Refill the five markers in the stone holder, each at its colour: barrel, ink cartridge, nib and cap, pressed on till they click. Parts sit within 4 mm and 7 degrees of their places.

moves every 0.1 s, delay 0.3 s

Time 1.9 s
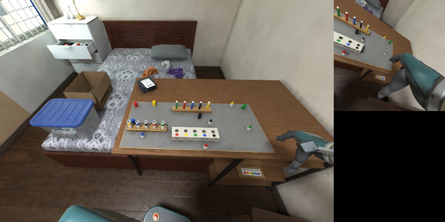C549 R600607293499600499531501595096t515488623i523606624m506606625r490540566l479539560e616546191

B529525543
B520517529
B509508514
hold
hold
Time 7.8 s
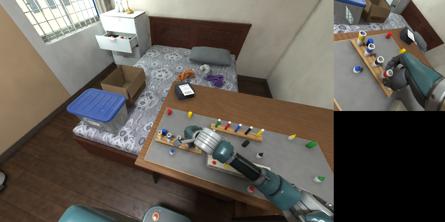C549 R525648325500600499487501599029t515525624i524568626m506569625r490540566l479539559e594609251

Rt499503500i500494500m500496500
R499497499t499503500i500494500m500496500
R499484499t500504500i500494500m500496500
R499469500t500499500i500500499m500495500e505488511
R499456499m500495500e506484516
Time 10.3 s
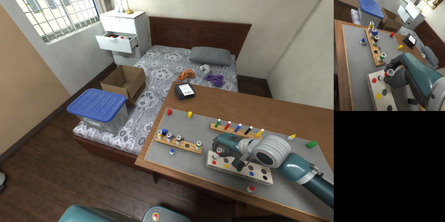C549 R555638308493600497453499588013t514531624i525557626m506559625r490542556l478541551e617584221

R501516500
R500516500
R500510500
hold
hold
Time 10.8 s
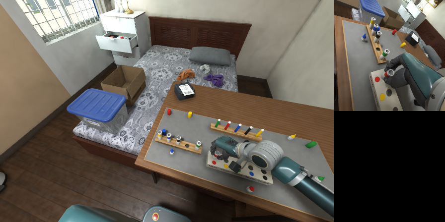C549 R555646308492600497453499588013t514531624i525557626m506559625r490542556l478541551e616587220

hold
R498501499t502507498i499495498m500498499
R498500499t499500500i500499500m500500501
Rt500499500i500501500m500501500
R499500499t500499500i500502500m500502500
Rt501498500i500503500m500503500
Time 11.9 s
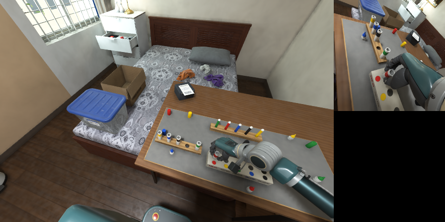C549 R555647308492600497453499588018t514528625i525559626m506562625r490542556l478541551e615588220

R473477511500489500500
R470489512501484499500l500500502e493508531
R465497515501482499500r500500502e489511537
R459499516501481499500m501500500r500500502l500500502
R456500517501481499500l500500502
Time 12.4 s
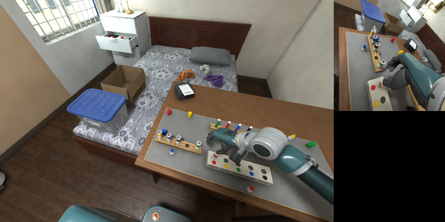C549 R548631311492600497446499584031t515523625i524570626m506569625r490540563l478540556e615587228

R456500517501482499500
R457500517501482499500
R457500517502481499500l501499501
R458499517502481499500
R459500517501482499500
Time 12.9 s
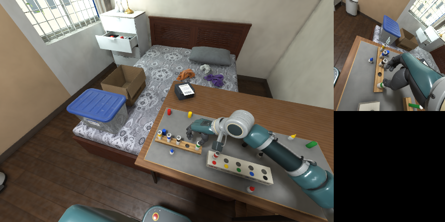C549 R528630320496600496421499561032t515523625i524570626m507570626r490540566l478540559e606594250

R465501514501482499500
R470503511501482499500
R466508513501484499500
R459514516501486499500
R463516515501489499500
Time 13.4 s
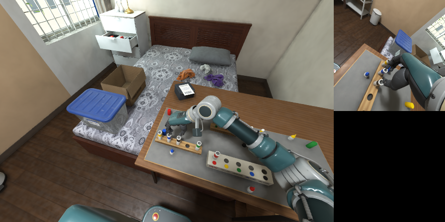C549 R507630329499600497404500529032t515523625i524570626m507570626r490540566l479539560e590596271

R473514511501491500500
R486507505501495500500
hold
R500500499
hold
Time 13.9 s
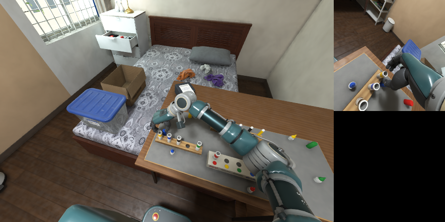C549 R489637336501600498400501505032t515523625i524570626m507570626r490540566l479539560e573597283

hold
hold
R499495499500505500500
R499491499500510500500
R499494499500515500500
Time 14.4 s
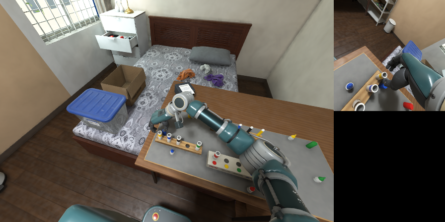C549 R488638337501600499400501504032t515523625i524570626m507570626r490540566l479539560e571597284

R499498499500518500500e509500495
R499500499501518500500
R499501500501518500500
R498502499500519500500
R498501499500519500500
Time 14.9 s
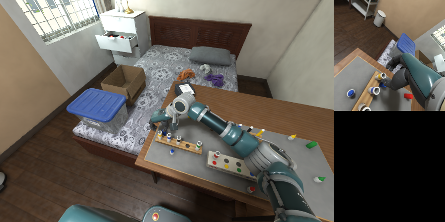C549 R488635337501600499404501527032t515523625i524570626m507570626r490540566l479539560e574597282

R499501499500519500500
R499502499500519500500
R499502499500518500500
R498502499501517500500
R498502499500515499500
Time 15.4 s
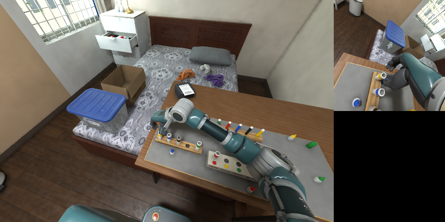C549 R488636337500600499419501559032t515523625i524570626m507570626r490540566l479539560e576600279

R499501499500511499500
R499500500500506500500
hold
hold
hold
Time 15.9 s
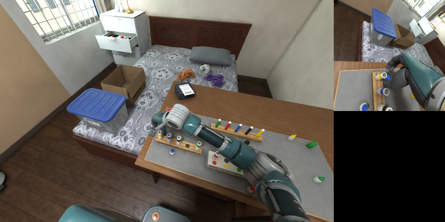C549 R488637337500600499438501578032t515523625i524570626m507570626r490540566l479539560e574604277

R498511499
R499521498501500499500
R499525498
R499523499t500503500i500496500m500496500
R499516500t500506500i500493500m500494500
R499507499m500494500
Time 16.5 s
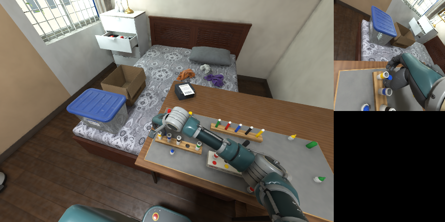C549 R488642337500600499439501579032t515523625i524570626m507570626r490540566l479539560e574606276

Rt500505500i500493500m500494500
Rt500505500i500493500m500494500
R499500500i500493500m500494500
R499498500t500500499i500493499m500499499
R499486499t500506498i499497498m499497498
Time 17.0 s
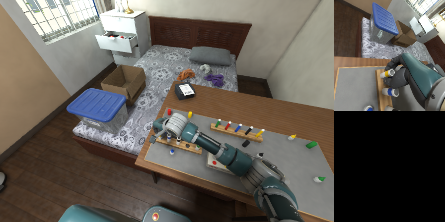C549 R488649337500600500439501579019t515529625i524563626m507563626r490540566l479539560e573609273

R499471499t501512496i499496498m499495497r500501498l500500498
R501458499i499498499r500500497l501500497
R505452497i499496499e508478513
R516454492500501500500t501510498r500500497l501501497
R528462487499503500500i499494498r500500497
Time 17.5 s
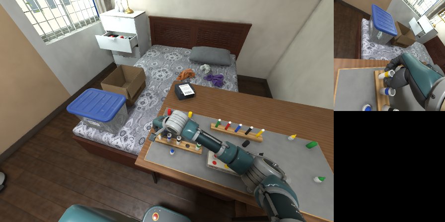C549 R488640337500600500439500579014t515531624i524558626m506560625r490540565l479539559e574605276

R538476483499505500500l500500498
R544488481500506500500t501512497i498494498m500494498r500500497l500500498
R547496479500507500500t502513497i498494498l500500498
R548499479500507499500t502513496r500501497l500501498
R547500479499506499500i499493498m500493497l500501498
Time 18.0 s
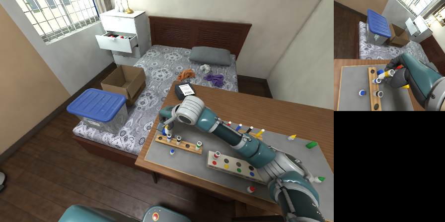C549 R500622332500600500442500581013t515531624i524558626m506560625r490540561l479540555e584598275

R547500480499506500500t501513496
R547500480500506500500t501509498i499495498m500495498r500501499l500501499
R547500479500506500500l500501499
R547500479500506500500r499501499
R547500480499506499500r499501499
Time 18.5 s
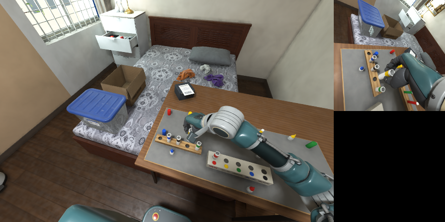C549 R526621321500600499453500588013t515532624i524559626m506560626r490541558l478541552e603595254

R548500480499506499500e522468450
R546502480500506500500
R541514482500505500500
R533526486500504500500
R522529491
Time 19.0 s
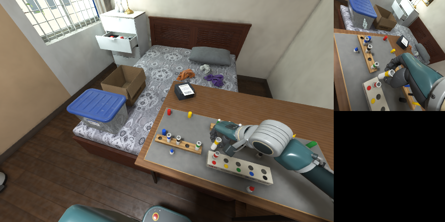C549 R553621311500600499463501593013t515531625i524559625m506560626r490542556l478542551e617583228

R512525495500501499500
R504515497500501499500
hold
hold
hold
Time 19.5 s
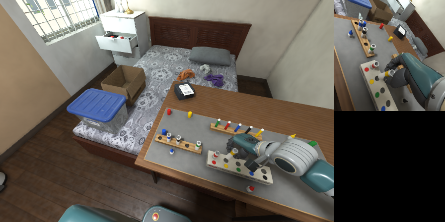C549 R569632304500600499469501595013t515531625i524559625m506560626r490542556l478542551e619575212

R498507500
R498514500
R498515500
R498512500
R498514499
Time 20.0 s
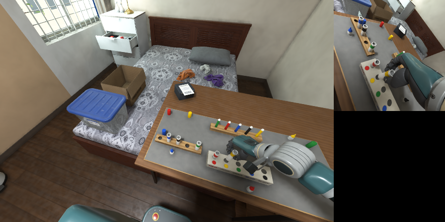C549 R569635304500600499469501595013t515531625i524559625m506560626r490542556l478542551e619575211

R498515499
R498516500
R498515500
R498509500
R498503499
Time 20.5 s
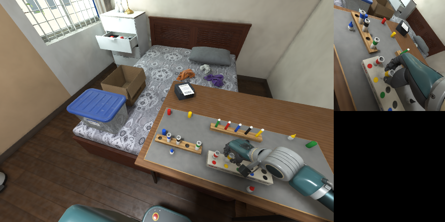C549 R569643304500600499469501595013t515531625i524559625m506560626r490542556l478542551e618579212

hold
Rt500511497r500501499
Rt500509498i499496499
R499499499t500503499i500499499m500499499r500501500
Rt500499500i500501500m500501500r500499500
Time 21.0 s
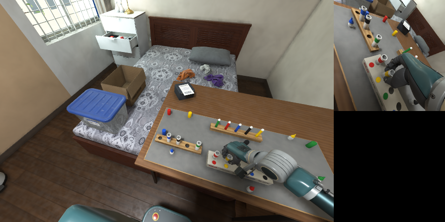C549 R568647304500600500469500595013t515531625i524558625m506560625r490542556l478542551e618581212

R499499499t500498500i500501500m500501500
Rt501498500i500502500m500502500
Rt501498500i500502500m500502500
R499497500i500502500m500502500
R499484500t500494500i500509500m500508500r500500503l500499501
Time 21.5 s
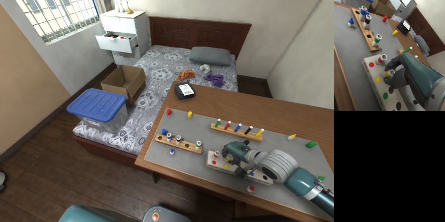C549 R568647304500600499469501595016t515529625i524560625m506561626r490542556l478542551e618581212

R497470501t500495500m500507500r500499503l501498505
R487464506500502500500t500497500i499506500r500499507l500499504
R475468512500504500500l501498504
R463481520500505500500r500500503l501498503
R454494525500507500500r500500502l501499503e483537548
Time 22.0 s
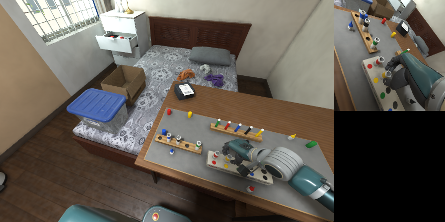C549 R568640304500600499470501595029t515524625i524568625m506569626r490541558l478541552e618579212

R451504527500508500500r500500502e476539552
R453509526500508500500r500500502
R462512519500506500500r500500502l500500502
R473512513
R487508506500502500500
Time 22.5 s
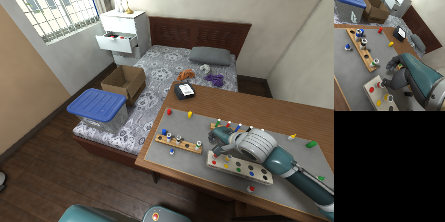C549 R549633315500600499480501598031t515524625i523570625m506570626r490540564l479539558e612594233

hold
R499500499
hold
R498501500
R499510499501499499500
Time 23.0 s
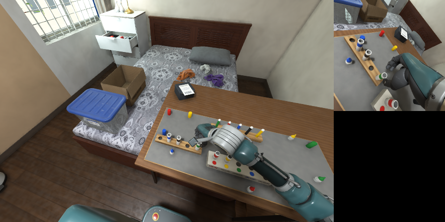C549 R537637322499600499487501599031t515524625i523570625m506570626r490540566l479539560e603603244

R499520499
R500524499
R499522499t500504500i500497500m500497500
R499515499t500506500i500495500m500494500
R499507499t500506500i500495500
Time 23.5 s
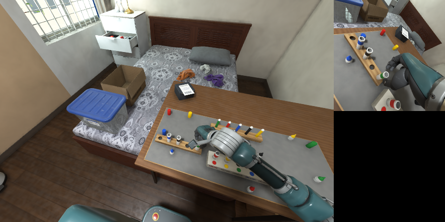C549 R537642322500600499486501599031t515524625i523570625m506570626r490540566l479539560e602604242

R499502500t500505500i500495500m500494500
Rt500505500i500495500m500494500
Rt500505500i500495500m500494500
R499497499t500500499i500494500m500499500
R499485499t500506498i500498499m500498498l500500499
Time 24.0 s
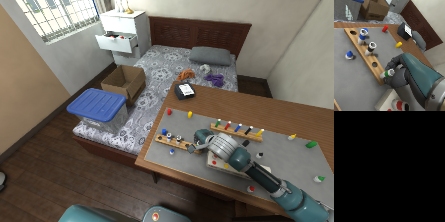C549 R537649322500600499486501599018t515530625i523563626m506563626r490540566l479539560e601607240

R499470500t501511496i499497498m500496497r500500497l500501498
R501457499t501514496i499497498m500495497l501500497e508483511
R505451496500501500500t501512497r500500497l501501497e511479510
R513456491500503500500i499494498m499494498r500500497
R523465487500506500500t501512497r500500497l501501498
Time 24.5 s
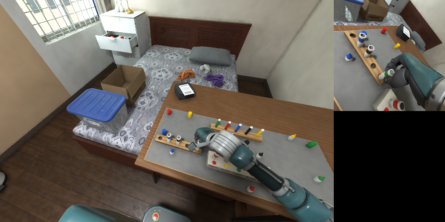C549 R537642322500600500486500599014t515532624i524561625m506561625r490540566l478539559e602605242

R532476483500512500500r500500497l500500498
R538487481500516500500r500500497l500500498
R542495478499517500500l500500498
R545498477499516500500r500501497l500501498
R545500477500516499500
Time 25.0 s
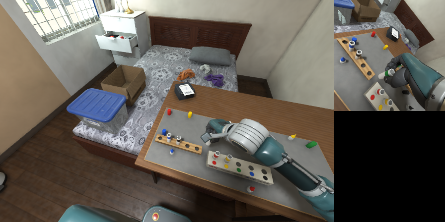C549 R548622316500600500496500600013t515533624i524561625m506561625r490540561l479540555e610595239

R543503478500516499500
R537514481500513500500r500501499l500501499
R530525485500509500500
R519529490500506499500
R510525494500504499500r499501499l500500499
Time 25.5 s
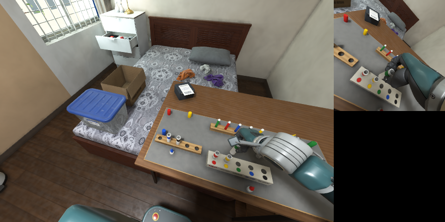C549 R572621305500600500527500596013t515533624i524561625m506561625r490541557l478541552e618582217

R504515497
hold
R499500500500500500500
R498499500
R498500500
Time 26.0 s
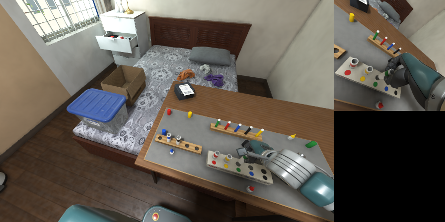C549 R582634300500600500537500593013t515533624i524561625m506561625r490543556l478542551e618577208

R498507499
R497514499
R497515499
R498512499e500500500
R499512499
R499514499
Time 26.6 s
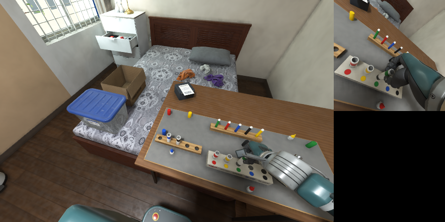C549 R582637300500600499537500593013t515533624i524561625m506561625r490543556l478542551e618578208

R498517499
R499516500
R499510500
hold
hold
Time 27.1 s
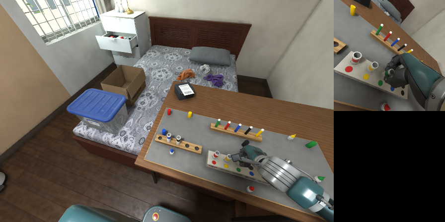C549 R581645300500600500537500593013t515533624i524561625m506561625r490543556l478542551e617581208

R499500499t501509497i499495498m500496498
R499499499t500503499i500498499m500498499
Rt500499500i500501500m500501500
Rt500499500i500502500
Rt500499500i500502500m500502500
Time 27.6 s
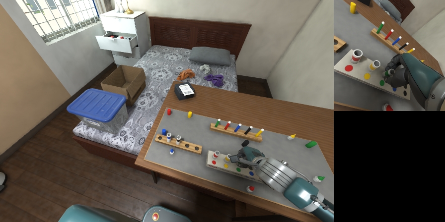C549 R582647300500600500537500593013t515533624i524561625m506561625r490543556l478542551e617582208

R499496499i500501500m500501500
R499484500t500497500i500503500m500504500
R497470501t500493500i500506500m500507500r500498503l500499501
R488462504500499500500r500498506l501498505
R478463508500497500500r500498506l501499504
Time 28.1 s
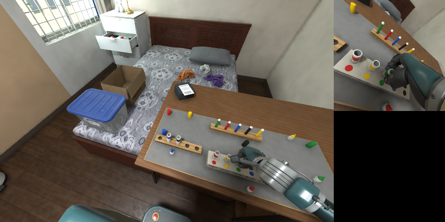C549 R582645300500600500537500593019t515530624i524564625m506564625r490543556l478542551e617581208

R467476513500491500500r500500503l501499503
R459490516500485500500r500500502l501498503
R454497518500484500500i500501500m501500500r500500502
R450499520500484500500e486527540
R448500521500484500500r500500502l500500501
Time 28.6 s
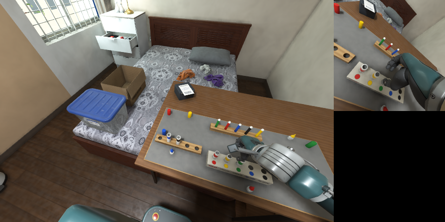C549 R571630304500600500528500596031t515524624i524569625m506570625r490540562l479540555e617583214

R448499521500485500500r500500502l500501501
R449499520500485500500r500500502
R448500520500484500500l500501501
R448500520500485500500
R450500520500485500500l500500501
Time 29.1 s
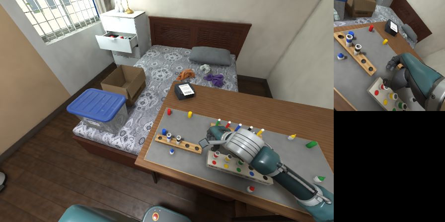C549 R544629315500600499499501600031t515524624i524570625m507570625r490540565l479538558e608598236

R455501518500484501500e478502532
R459503516500483501500
R459508516500486501500
R456513517501490500500
R462515514501493500500
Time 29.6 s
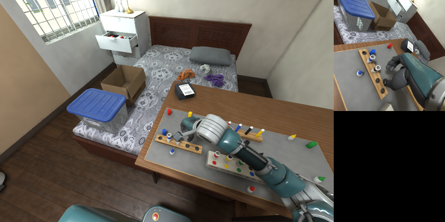C549 R519630326500600499469501595031t515524624i524570625m507570625r490540566l478539559e594605258

R473514510500494500500
R487508505
R495502501501499501500
hold
R500500499
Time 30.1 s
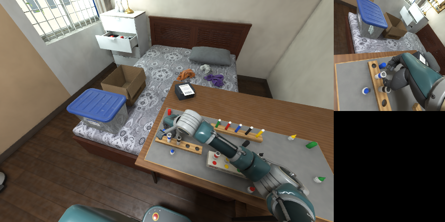C549 R501637333501600498454502589031t515524624i524570625m507570625r490540566l478539559e581608269

hold
hold
R499510498
R499521498500500499500
R500525498
R499523499t500503500i500499500m500497500
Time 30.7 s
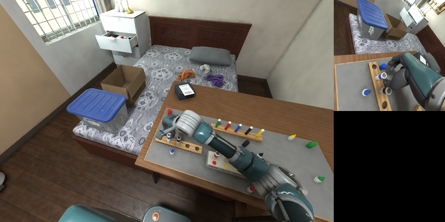C549 R500637333500600499454500589031t515524624i524570625m507570625r490540566l478539559e581608269

R499516499t500505500i500497500m500495500
R499507500
Rt500505500i500497500m500495500
Rt500504500i500497500m500495500
Rt500504500i500497500m500495500
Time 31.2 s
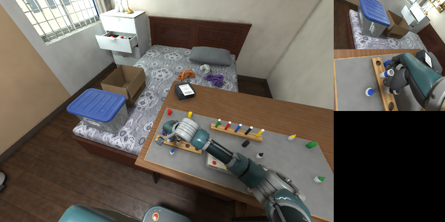C549 R501648333500600499453501588025t515527624i524568625m507566625r490540566l478539559e580612265

R499497499t500504500i500497500m500495500
R498485499t500499500i500497501m499500500
R499470499i500497501e504488512
R501457499i500496500m500500499
R506451497i500493500
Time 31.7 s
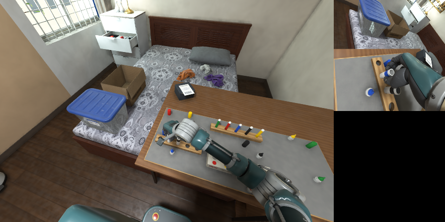C549 R501648333500600499454501589017t515531625i524564625m507561626r490540566l478539559e580612265

R514455493499502500500
R523465489499504500500t500504499i499499499m500499500
R527478488500510500500t501510498i499498498m500497499r500500499l501501499
R528488488500515500500t502515496i499496498m499495498r500500497l501501497
R533495486500518499500t502514496i499494498m499494498
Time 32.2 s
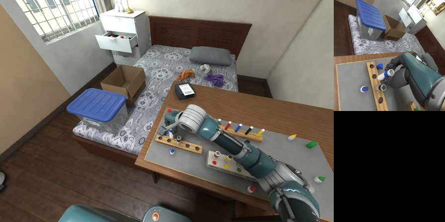C549 R504627331500600499455501589016t515529625i524559626m507561625r490540566l478539559e584604270

R541498482500518499500i499492498r500500497l501500497
R547499480500518500500t501510498m500494498r500500497
R548500480500518500500t501509498i498493498m500495498l500500498e529492463
R548500480499519499500t501508498i498495498m500496498r500500497l500500498
R548500480499518499500t501510497l500500498
